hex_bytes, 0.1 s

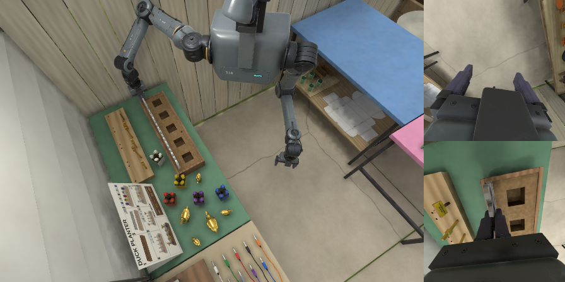R -504 1167 925, 0 100 1, 87 0 49, 11. L 357 1354 533, 0 100 0, -98 0 19, 94. Base. Camera 2117, -5 89 46, 100 6 0

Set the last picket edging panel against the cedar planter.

7C48017FA800800800FFF800800800800800800000800800800
